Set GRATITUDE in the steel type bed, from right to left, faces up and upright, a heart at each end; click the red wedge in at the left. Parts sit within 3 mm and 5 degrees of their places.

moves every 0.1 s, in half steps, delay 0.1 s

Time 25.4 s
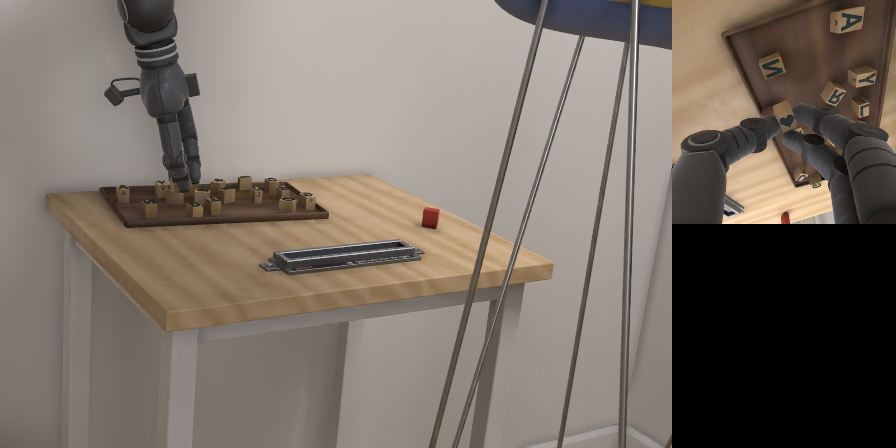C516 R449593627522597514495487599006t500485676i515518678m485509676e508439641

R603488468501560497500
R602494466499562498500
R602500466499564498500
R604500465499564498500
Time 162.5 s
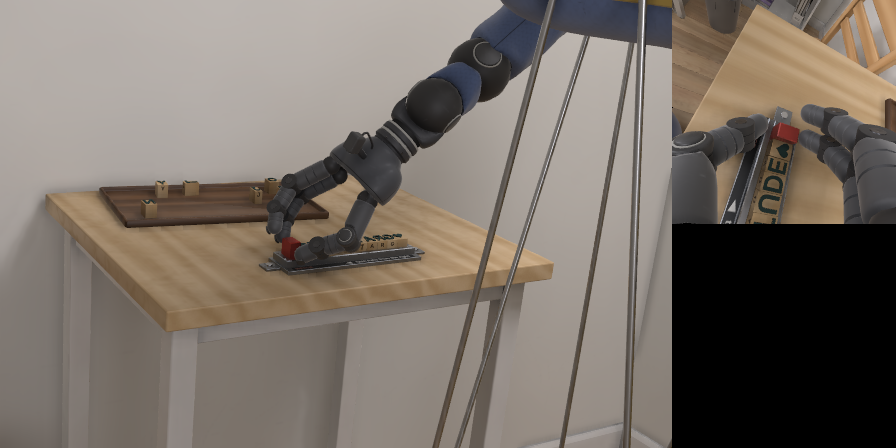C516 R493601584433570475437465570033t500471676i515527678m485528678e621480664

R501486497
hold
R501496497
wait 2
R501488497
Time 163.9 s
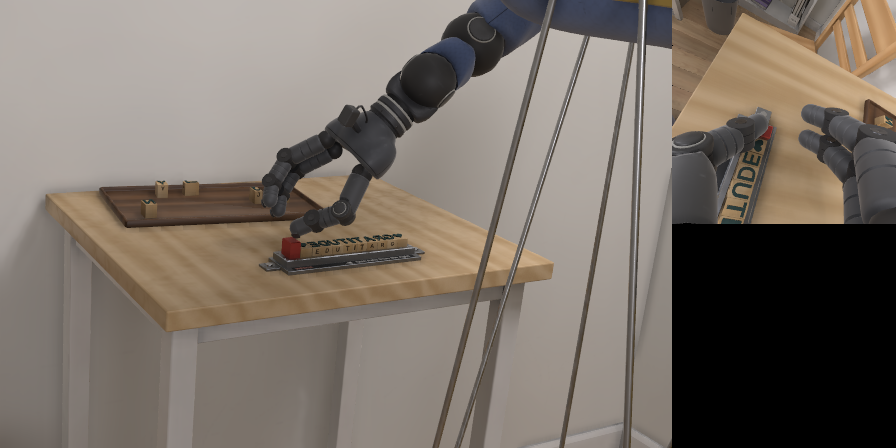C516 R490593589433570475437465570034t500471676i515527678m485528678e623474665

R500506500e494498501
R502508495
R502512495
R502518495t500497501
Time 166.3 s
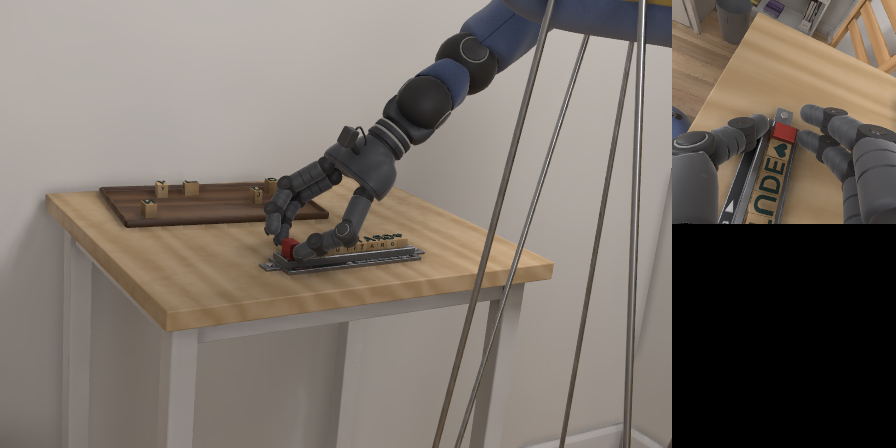C516 R492601585436570467435474571031t500472677i515526678m485526678e620477665

Rt500503499i500498500m500498500
Rt500503500i500498500m500498500
Rt500501500i500499500m500499500
Rt500505499i500496499m500496499
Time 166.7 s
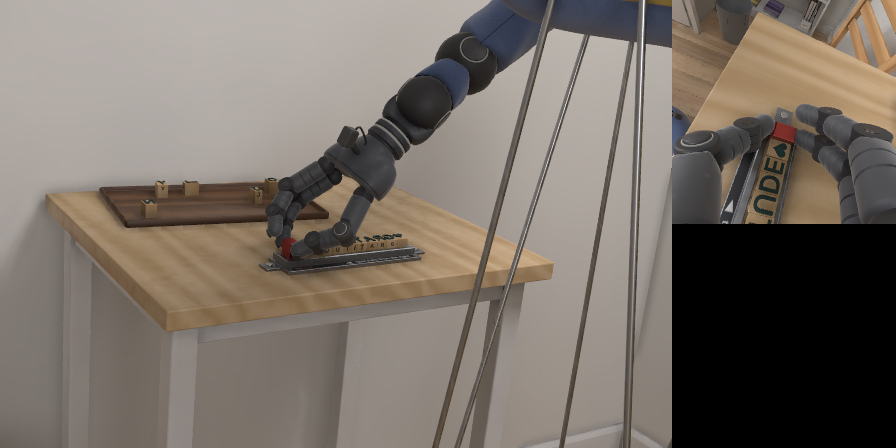C516 R492601585436570467435474571021t500478677i515521678m485522678e620477665

Rt500508498i500494499m500494499
Rt500509497i500494498m500493498
R501496497t500507497i500496499m500493498
Rt500507497i500497499m500492497
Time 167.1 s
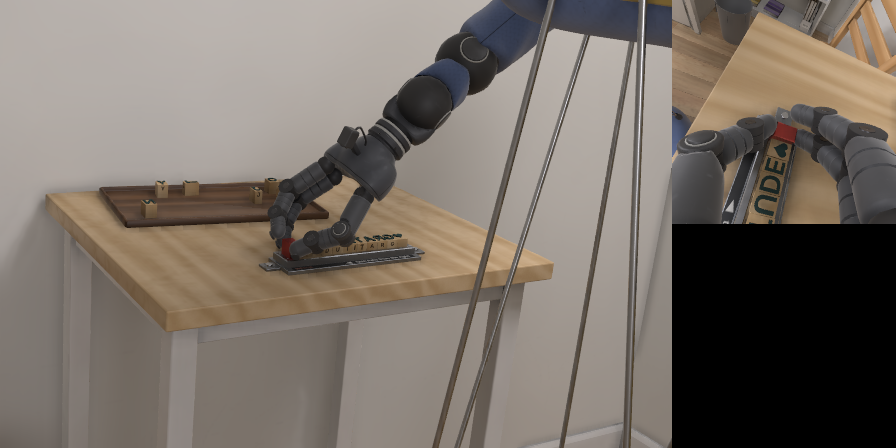C516 R492601584436570467435474571014t500481676i515515677m485521678e620477665

hold
R501494497
Rm500492498
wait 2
Rt500504499m500496499
Rt500499500m500500499
Rt500498500i500502500m500502500
Rt500497500i500503500m500503500
Rt500497500i500505500m500504500
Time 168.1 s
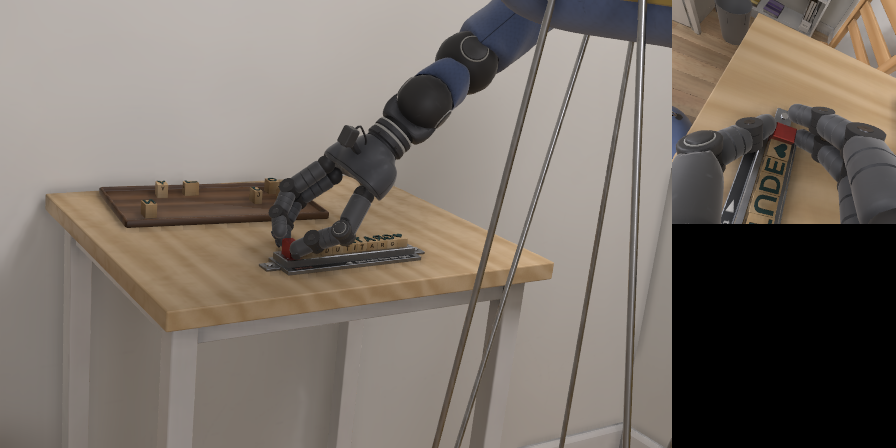C516 R492600584436570467435474571016t500480677i515513676m485522678e620477665

Rt500492500i500510501m500507500
Rt500492500i500511502m500505500
Ri500509502
Ri500506501
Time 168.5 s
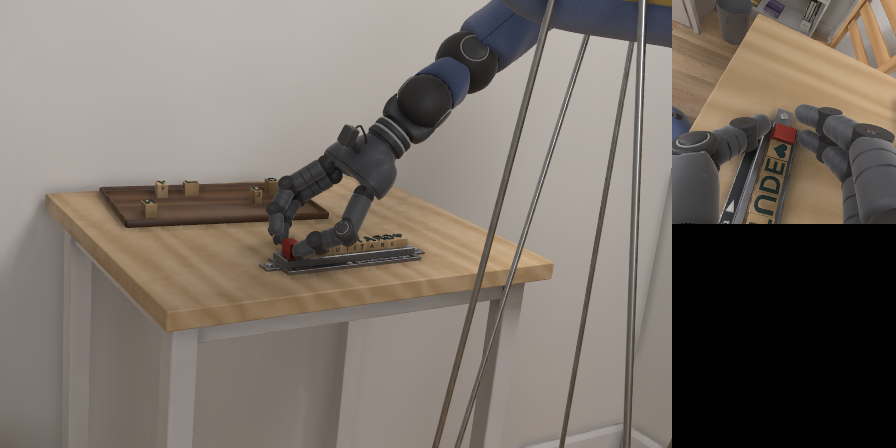C516 R492600584436570467435474571030t500473677i515522677m485528678e620477665

hold
R501490497
R499478498
R504454498
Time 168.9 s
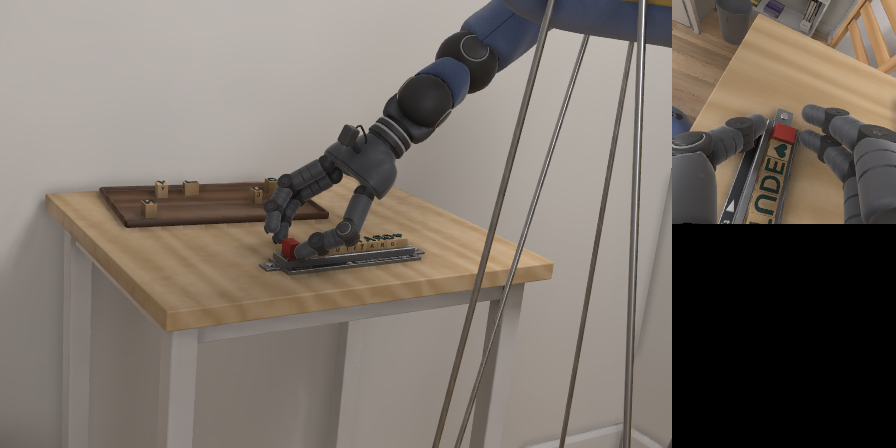C516 R492600584436570467435474571036t500470677i515528678m485528679e620477665

R509428495
R520408491
R536400483e549440510
R549406476
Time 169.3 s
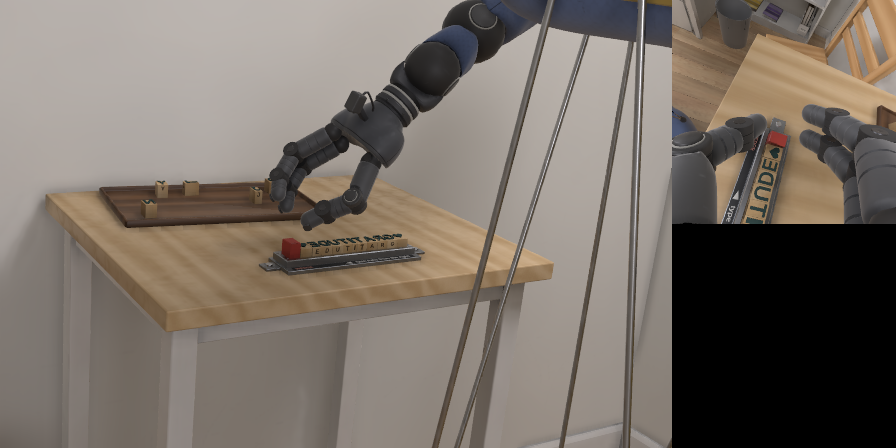C516 R494586584436570467435474571036t500470677i515528678m485529679e626470666

R553416476
R545436478
R531456486
R516476492
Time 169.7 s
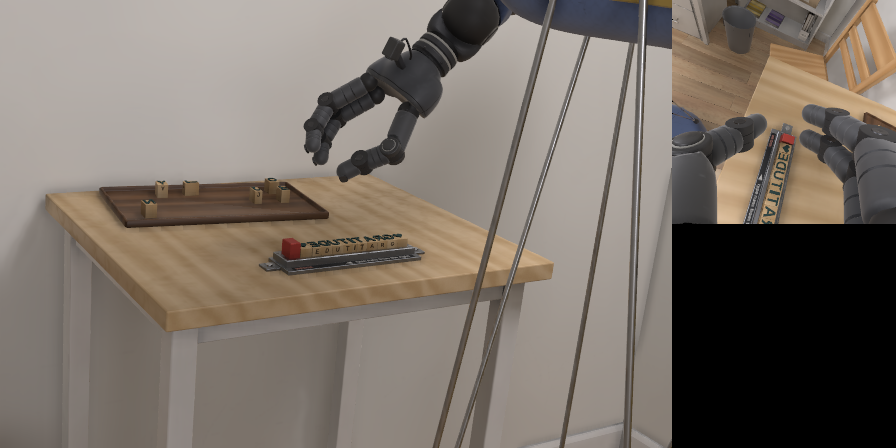C516 R505569579436570467435474571036t500470677i515528678m485529679e637459667

R506490494
hold
hold
hold
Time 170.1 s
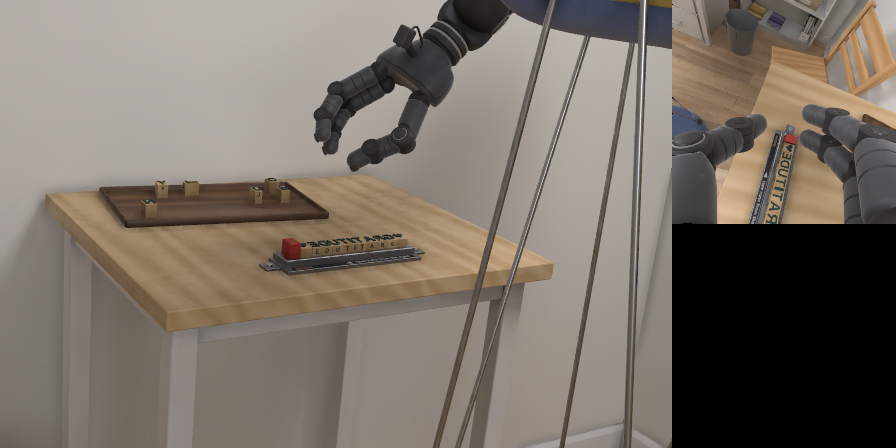C516 R507566579436570467435475571036t500470677i515528678m485529679e640457666

hold
hold
hold
hold
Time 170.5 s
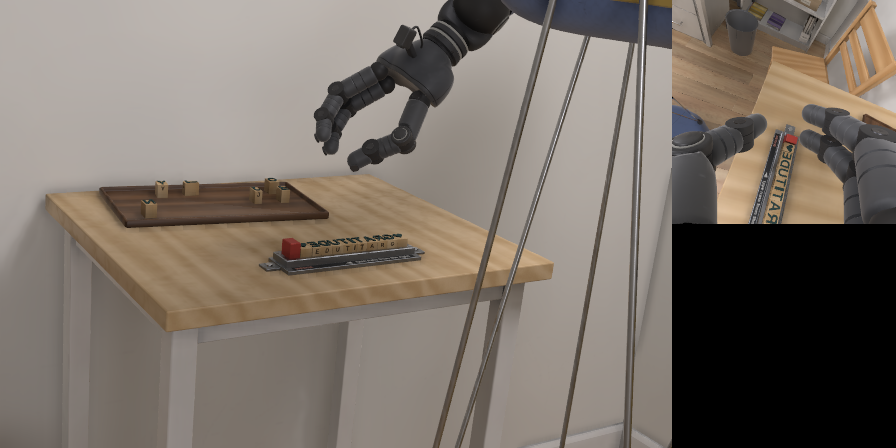C516 R507566579436570467435475571036t500470677i515528678m485529679e640457666

hold
hold
hold
hold
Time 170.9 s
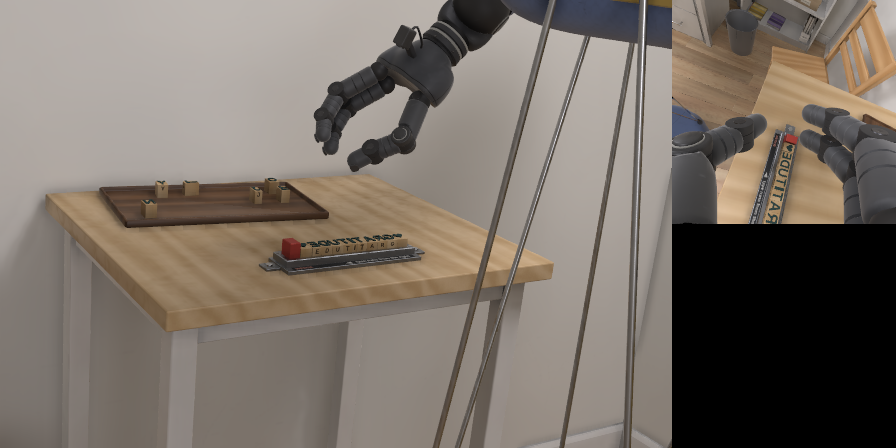C516 R507566579436570467435475571036t500470677i515528678m485529679e640457666

done
